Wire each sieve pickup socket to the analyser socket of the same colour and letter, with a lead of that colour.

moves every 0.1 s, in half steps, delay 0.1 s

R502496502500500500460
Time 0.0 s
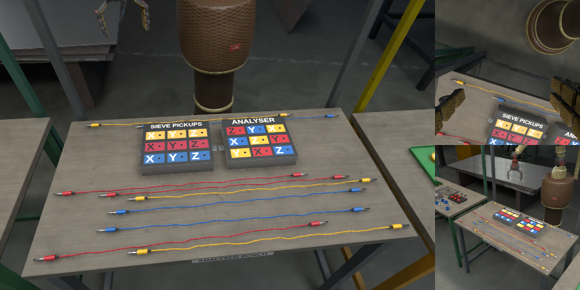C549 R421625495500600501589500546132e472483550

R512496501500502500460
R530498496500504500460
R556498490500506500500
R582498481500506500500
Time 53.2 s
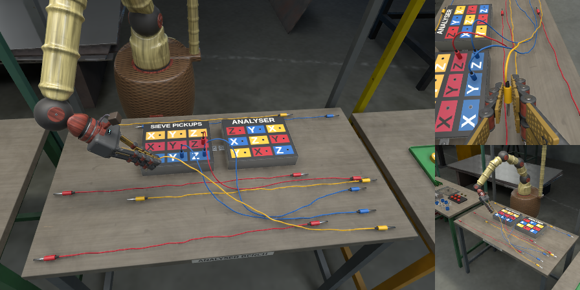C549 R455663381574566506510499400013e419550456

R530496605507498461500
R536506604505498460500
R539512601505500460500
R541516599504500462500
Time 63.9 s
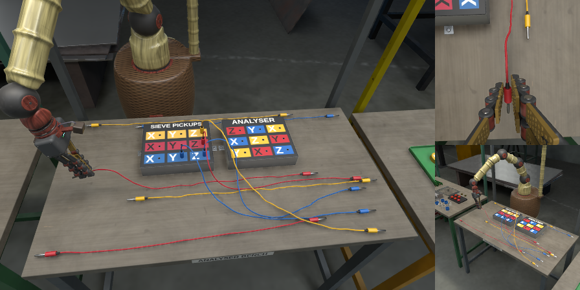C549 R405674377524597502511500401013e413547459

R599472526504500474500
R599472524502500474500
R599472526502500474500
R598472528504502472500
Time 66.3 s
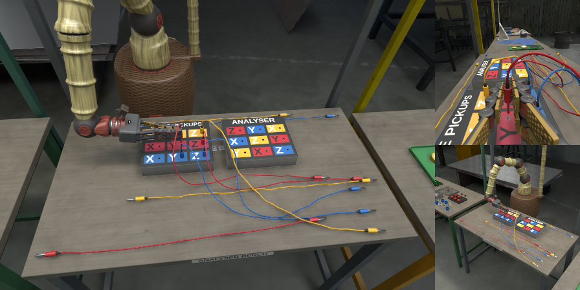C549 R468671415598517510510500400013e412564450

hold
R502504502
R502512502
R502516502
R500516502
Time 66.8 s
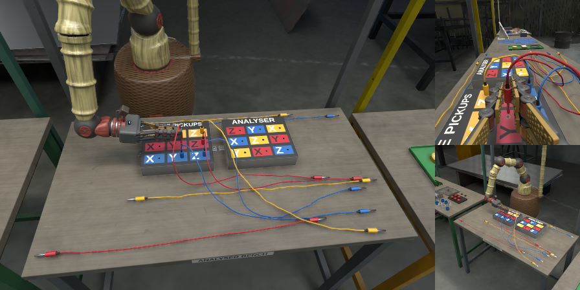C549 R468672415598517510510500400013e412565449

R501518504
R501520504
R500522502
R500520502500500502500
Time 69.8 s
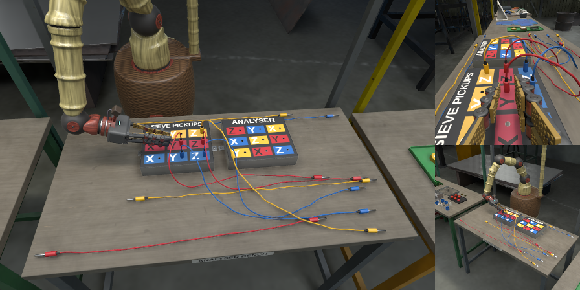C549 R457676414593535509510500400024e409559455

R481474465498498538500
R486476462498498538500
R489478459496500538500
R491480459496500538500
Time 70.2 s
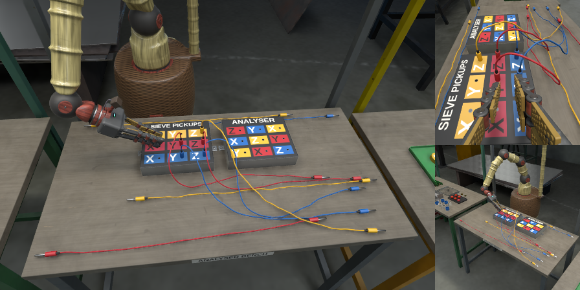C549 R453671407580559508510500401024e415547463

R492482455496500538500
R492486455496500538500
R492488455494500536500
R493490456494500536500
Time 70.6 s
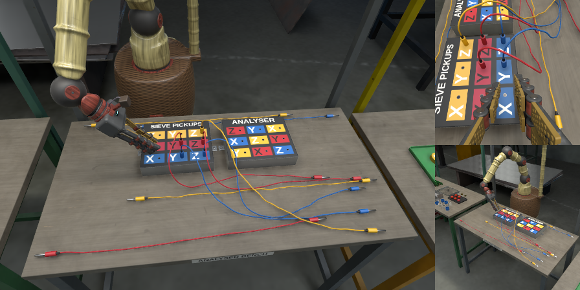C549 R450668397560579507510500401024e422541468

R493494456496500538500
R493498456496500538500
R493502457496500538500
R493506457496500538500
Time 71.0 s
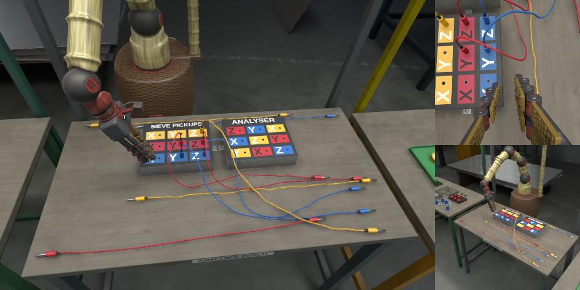C549 R449667387537593504510500401024e429539467

R493512457496500538500
R493518457496500536500
R493522457496500536500
R492530461496500536500
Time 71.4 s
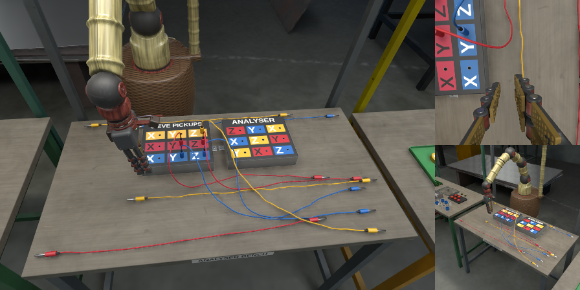C549 R447670376507600501510500401024e438543461

R491536465495500534500
R493536476496500526500
R495528487498500518500
R495514495
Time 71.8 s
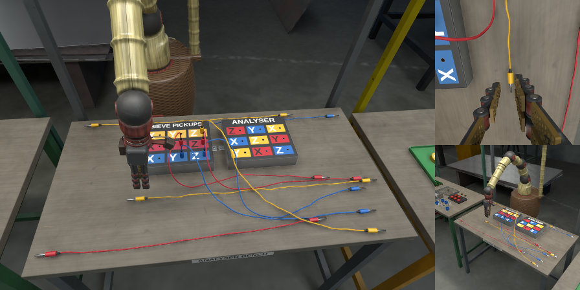C549 R446677369487599499510500401024e443548455

hold
R497498503
hold
hold
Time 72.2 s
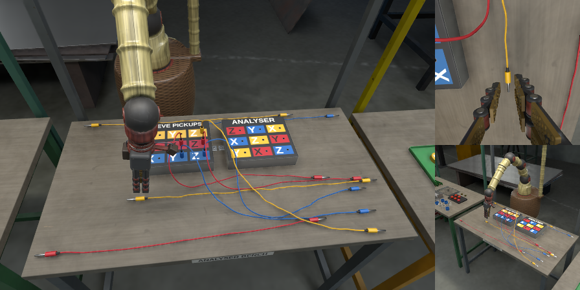C549 R446679368483599498510500401024e444550454

hold
R496498501
hold
R495496503
hold
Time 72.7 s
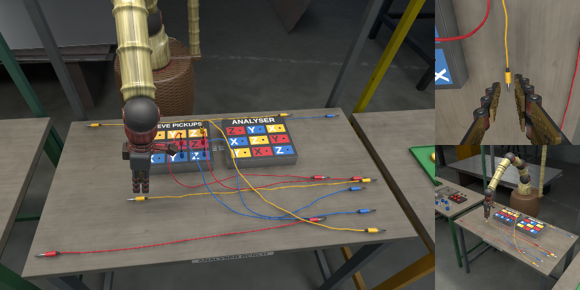C549 R445679368483599498510500401024e444550454

hold
hold
R498510502
R498526500
R498544500
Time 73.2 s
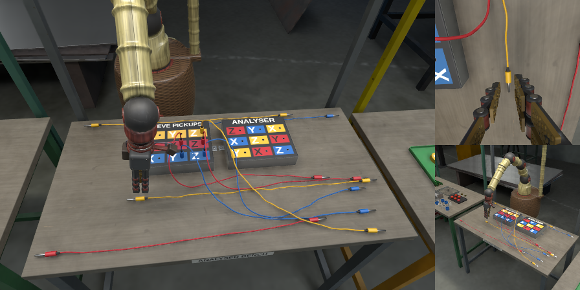C549 R445680368483599498510500401024e444550453

R498552502
R498552502
R498544502498498500500
R498532502
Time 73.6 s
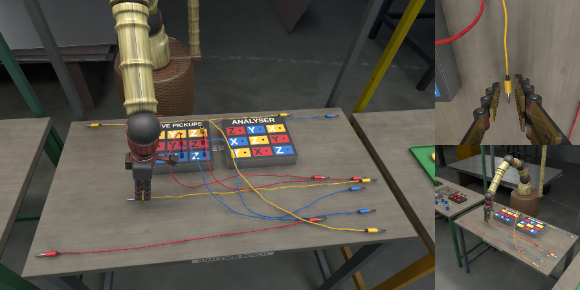C549 R445691367483599499510501401024e445556449

R497522503500500500476
R497512503
R498506502
hold
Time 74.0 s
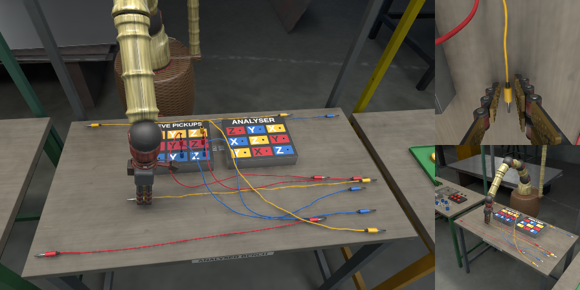C549 R445696367483599498511500401024e445558447

hold
hold
hold
hold
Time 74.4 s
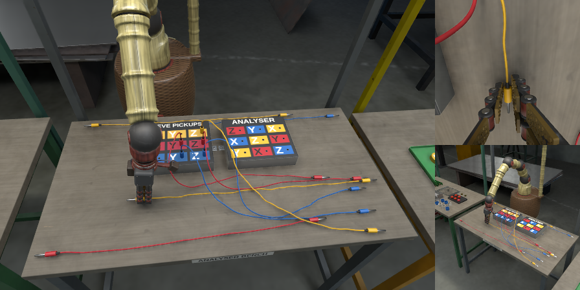C549 R445697367483599498510500401013e445559447

hold
R496484507501500496500
R496464507502500490500
R495438505500500480500
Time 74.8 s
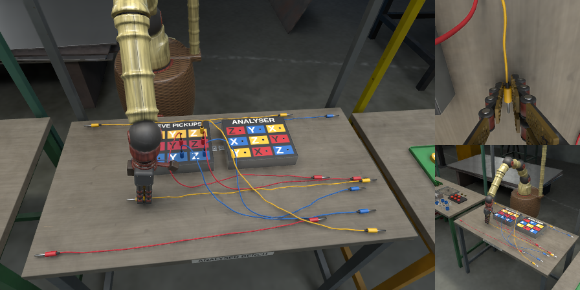C549 R445696368484599498511500401013e445558447

R492430510503500470500
R497430516504500462500
R504434519507500461500
R515440524505500460500
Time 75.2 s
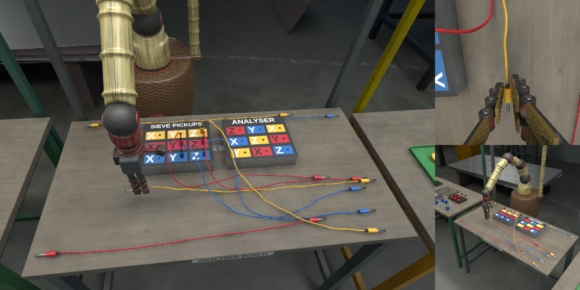C549 R445683370504600500511499401013e437550453

R522444530505500460500
R527450535505500460500
R533454538505500460500
R532458542505500460500
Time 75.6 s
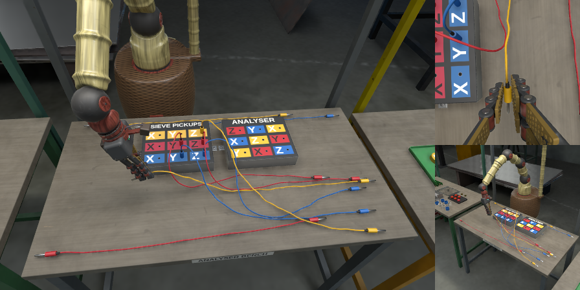C549 R449672375531595503510500401013e431545459

R531462546505500460500
R526468551505500458500
R520476558505500458500
R514482565505500460500
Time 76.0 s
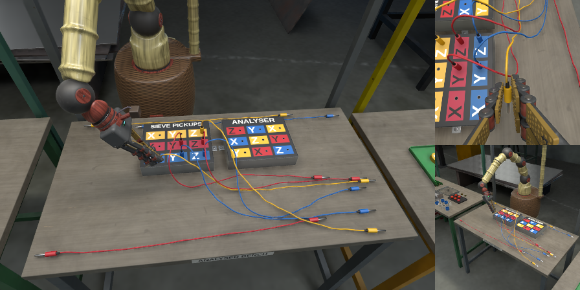C549 R456665385557582505510500401013e426543463

R509488570505498460500
R503496577505498460500
R498502582505500460500
R493506587505500460500
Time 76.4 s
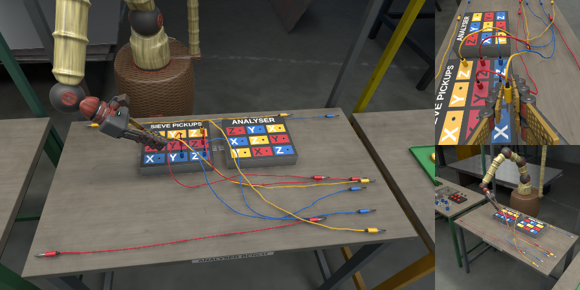C549 R458663399578563508510499401013e419544464

R492510592505500460500
R496516593505498460500
R503520589504498462500
R521520572505498468500
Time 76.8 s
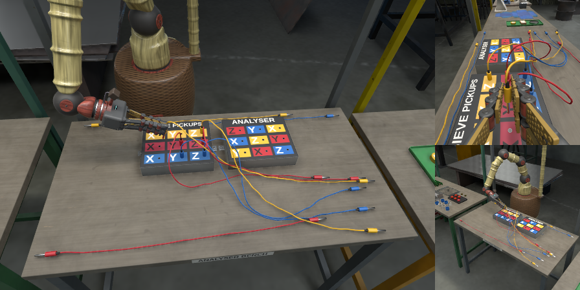C549 R457665417592537508509499400013e411550463

R539522554503498476500
R546518533502498484500
R541514517502500490500
R523506507
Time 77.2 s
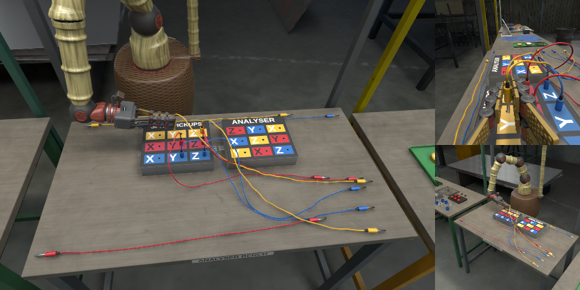C549 R463670429598519510510500400013e408559457

hold
hold
R500496502
R502498502
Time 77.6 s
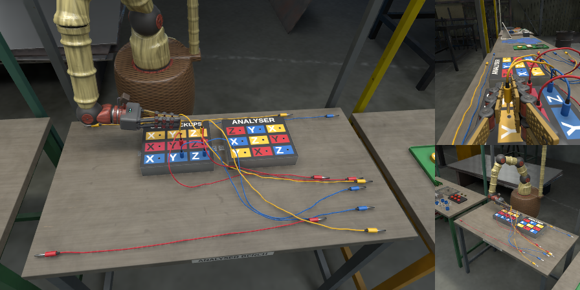C549 R466671430598517509510500400013e409561455

R504504501
R504512499
R504514499
R502516500
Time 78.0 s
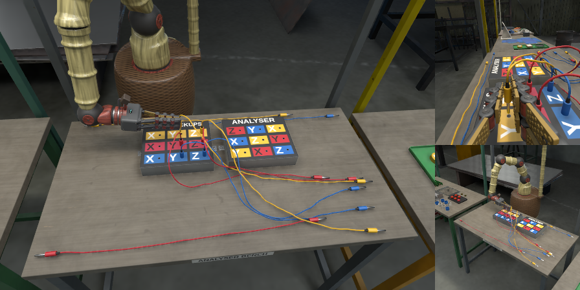C549 R467673429598517510510500400013e409562454

R502518502
R499520504
R500522502498500502500
R500520502
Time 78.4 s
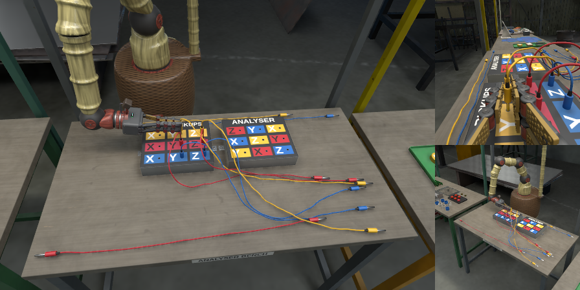C549 R467677429598517510510500400013e408566451

R502522502499500504500
R502518502
R502520502501500506500
R502526502500500508500
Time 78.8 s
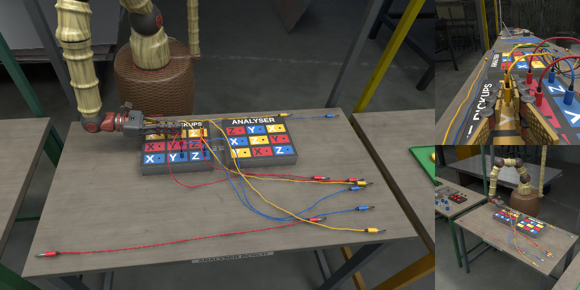C549 R467679429598516510510499400013e408569450

R502530502
R502526500500500508500
R502516500
hold
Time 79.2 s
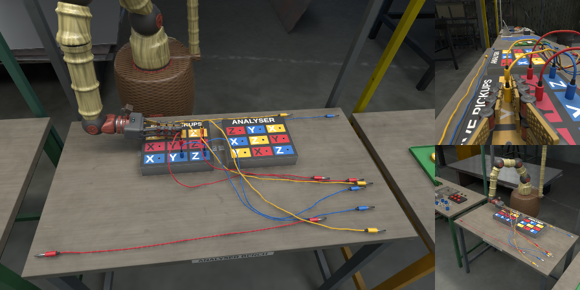C549 R467682429598516510510500401013e408570449

hold
hold
R502506500499502504500
R502500500500502502511
R502498500
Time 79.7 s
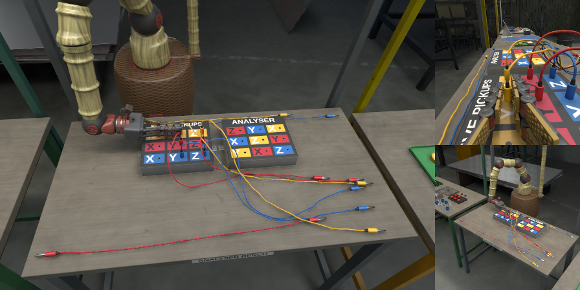C549 R467682429598516510510500401013e408571449

hold
hold
hold
hold
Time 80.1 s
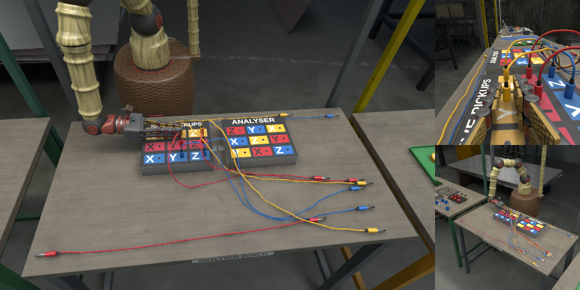C549 R467682429598517509510500400023e408570449

R497496503
R484492500500500502500
R466486498501500506500
R453474498498500518500
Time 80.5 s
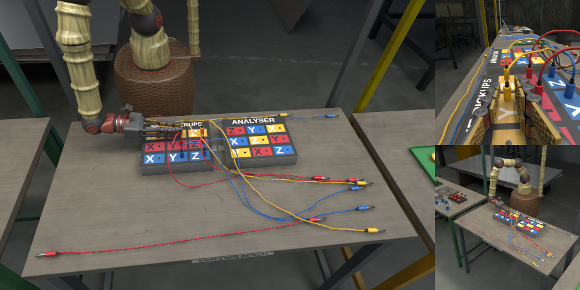C549 R466682429598518509509500400024e407569450

R449464497496500528500
R449460501497500534500
R446464504496498538500
R443468510496498538500
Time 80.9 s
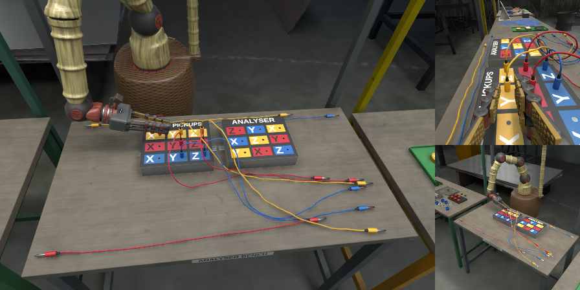C549 R454675429592538508509500400024e407551465

R439472515496498538500
R436476521498500538500
R434480522498500538500
R433482524498498538500
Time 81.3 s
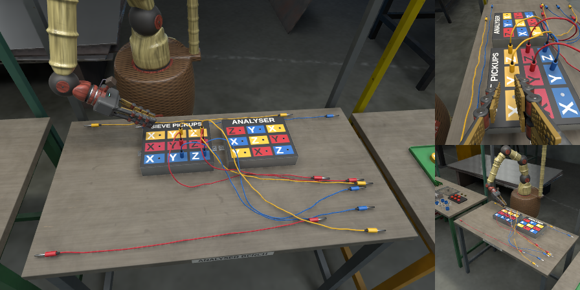C549 R440670432578562507509500400024e410538480

R433484524496498538500
R433486524496498538500
R435488526498498538500
R435492526498500538500
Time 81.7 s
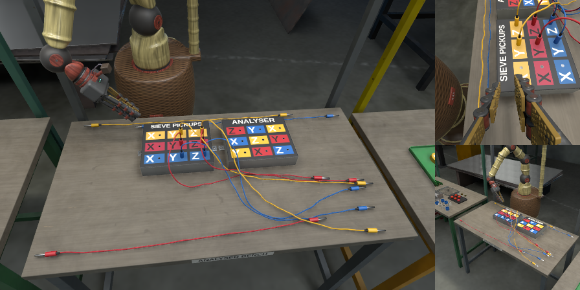C549 R426667437559581505510499400024e416530494

R435494525498500538500
R435498525498498538500
R435502525497498540500
R435508526497500540500
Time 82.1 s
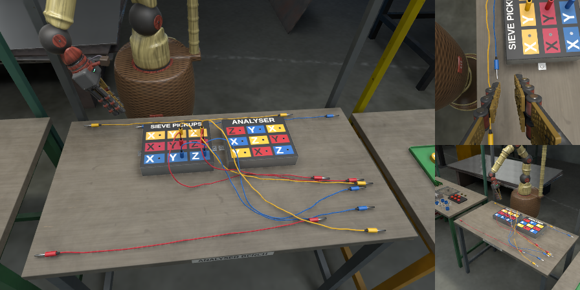C549 R413667441538593503510499400024e420526502

R435510526498500538500
R435514526498498538500
R435520525497498540500
R439530523498500538500
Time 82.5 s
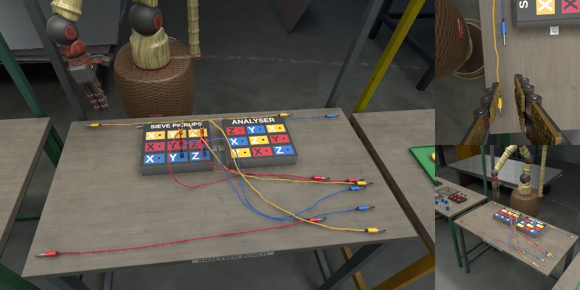C549 R399669446511599501510499400024e423524509

R448536521497500534500
R460534516496500526500
R475528511498498518500
R488516508500498510500
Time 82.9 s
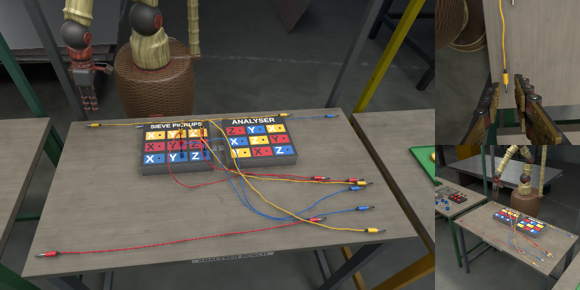C549 R388677450488599498510499400024e424526510

hold
hold
hold
hold
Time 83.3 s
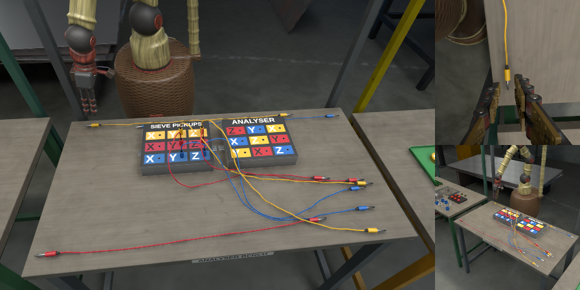C549 R386679451483599498511499401024e424527509

hold
hold
R502498502
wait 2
R500498502
R500500502
R502512502
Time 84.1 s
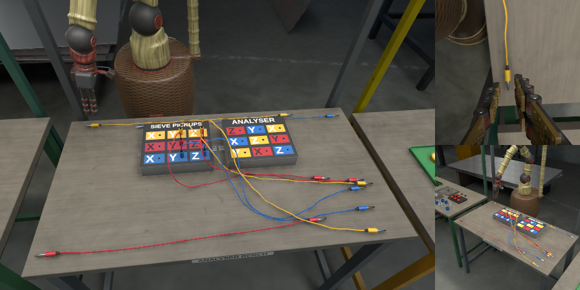C549 R386679451483599498511500401024e424527508

R502524502
R503542503
R504552501
R504554501
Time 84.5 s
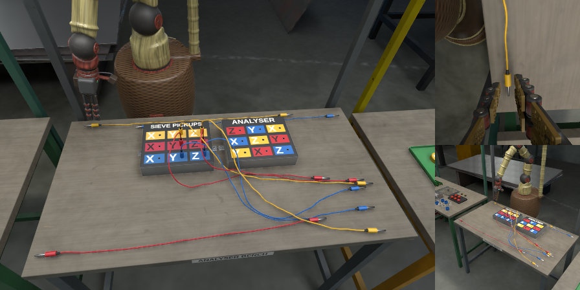C549 R387686451484599498511500401024e422529504

R504546501
R503534503
R501522504500498502476
R500512502
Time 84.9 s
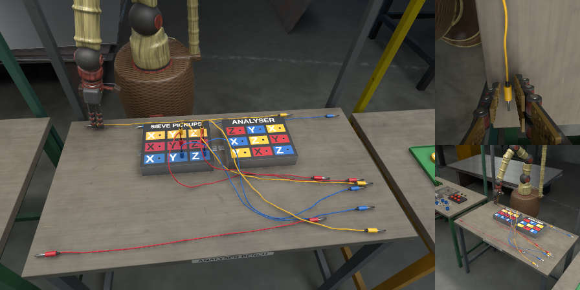C549 R387696451483599498511500401024e419534496

R500504502
R500502502
hold
hold
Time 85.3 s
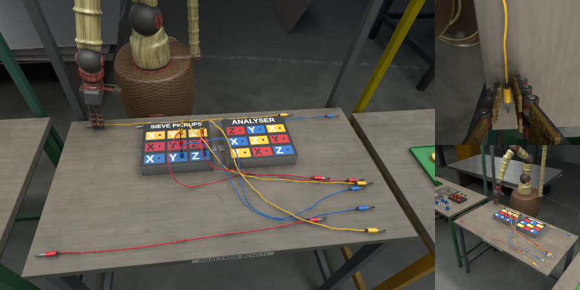C549 R387697451483598497511499401014e418535495

hold
hold
hold
hold
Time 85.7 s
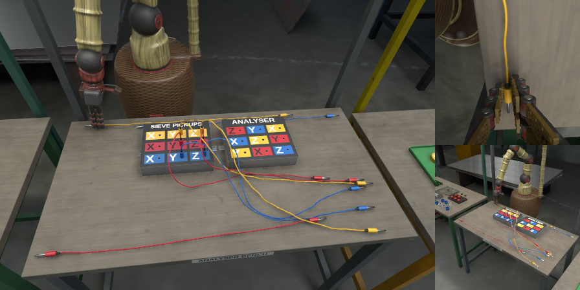C549 R387697451483598497511499401013e418536495

hold
R501484504501500496500
R505464503502500490500
R508444500502500480500
R517434498505500470500
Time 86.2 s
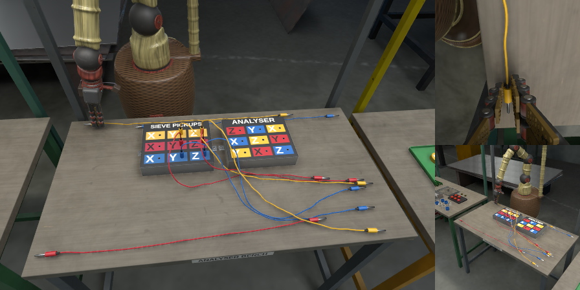C549 R388694451486599498511500401013e418533497

R528432494504500464500
R543434491505500460500
R558440488505500460500
R571446487505498460500
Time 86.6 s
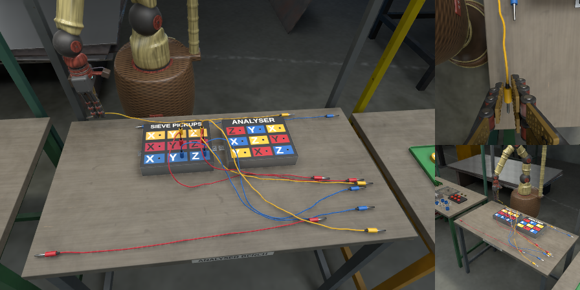C549 R394680450509600501511500401013e418527502

R583452486503498460500
R591454485503500458500
R593458486503500458500
R588462483503500458500
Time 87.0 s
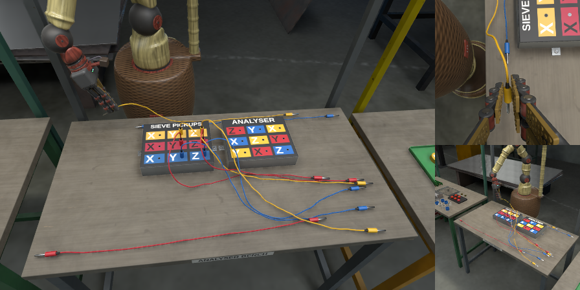C549 R413669446540592505512500401013e418526501

R578470480505500460500
R568474478505500460500
R558480478503500458500
R546488475503500458500
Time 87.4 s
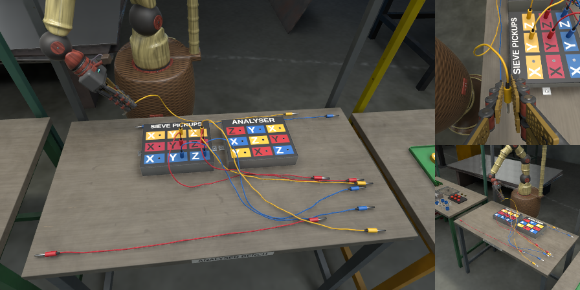C549 R428664442563577508512500401013e414529492

R535494473505500460500
R525500471505500460500
R517506469503500460500
R511512468503500460500
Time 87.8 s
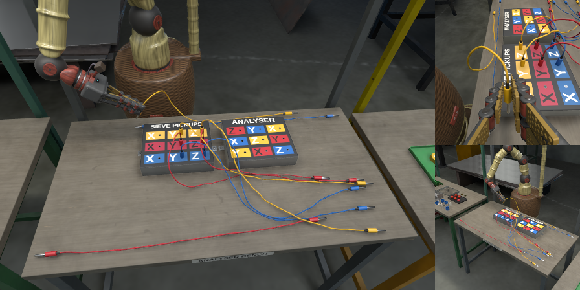C549 R435663436580558511513500401013e407536480

R513514470504500462500
R521518472504500462500
R535522479503502466500
R546522486504502472500
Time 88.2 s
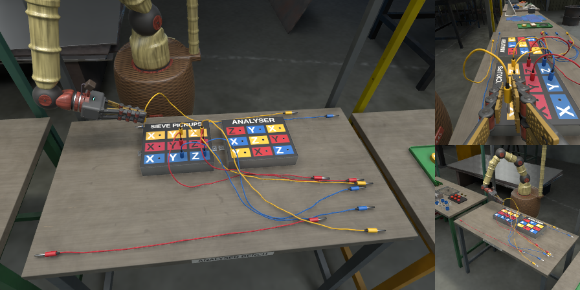C549 R438667429595530513514500401013e396556460

R548518496502500480500
R540512503501500488500
R523504505
hold
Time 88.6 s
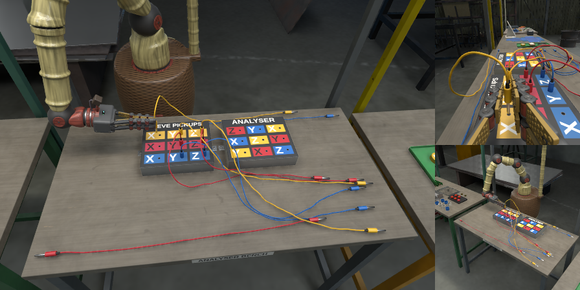C549 R446671427598517513514500401013e397563454

hold
hold
hold
hold
